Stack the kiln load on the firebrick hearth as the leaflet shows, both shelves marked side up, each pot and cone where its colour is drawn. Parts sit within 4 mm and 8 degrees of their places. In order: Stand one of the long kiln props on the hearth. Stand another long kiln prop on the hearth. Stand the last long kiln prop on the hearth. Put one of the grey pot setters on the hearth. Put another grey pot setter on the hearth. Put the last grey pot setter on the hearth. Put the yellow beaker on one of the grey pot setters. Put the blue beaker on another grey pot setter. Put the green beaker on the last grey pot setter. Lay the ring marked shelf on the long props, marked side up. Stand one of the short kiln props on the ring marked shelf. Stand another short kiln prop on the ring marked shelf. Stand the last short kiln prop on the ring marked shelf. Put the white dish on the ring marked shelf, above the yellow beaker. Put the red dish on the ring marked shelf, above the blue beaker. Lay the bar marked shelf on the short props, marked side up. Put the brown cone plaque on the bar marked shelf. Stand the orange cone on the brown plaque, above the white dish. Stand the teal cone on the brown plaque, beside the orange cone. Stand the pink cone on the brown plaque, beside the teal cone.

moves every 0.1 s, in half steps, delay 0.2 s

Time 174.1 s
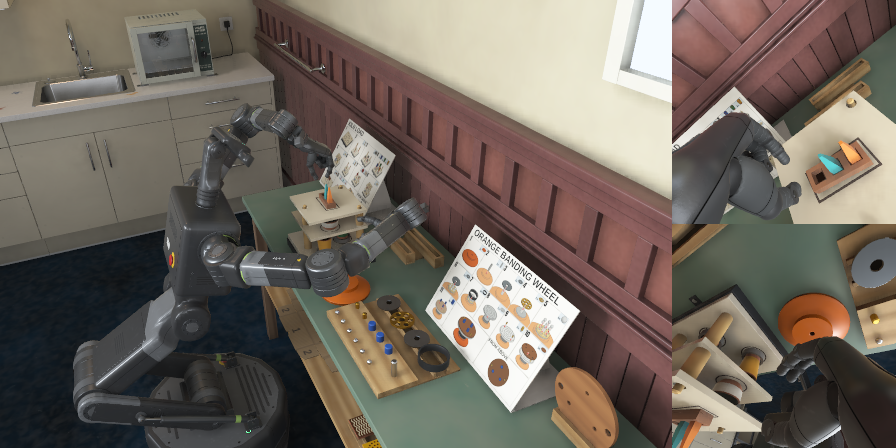C531 R512730626426509567499599485052t515513624i524580625m506581625r490541566l478539559e487711547 L481710684503600501406503467012t515473624i515434625m506457574r490460566l479460559e413681741

L463580579
L465586578501496502500
L466588573
L469592569e435560540
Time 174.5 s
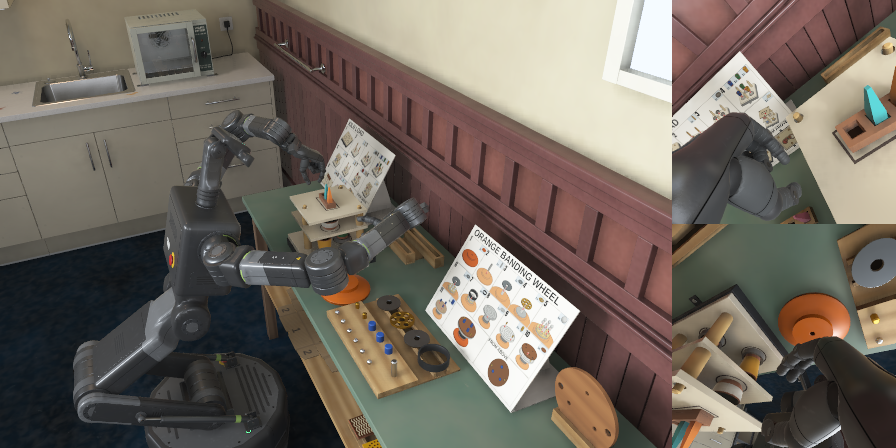C531 R512730626426509567499599485052t515513624i524580625m506581625r490541566l478539559e487710547 L473724701501600500406501466012t515473624i515434625m506457574r490460566l479460559e401693755

L471592561499498503500
L474590555
L480580542500498500500
L487562529
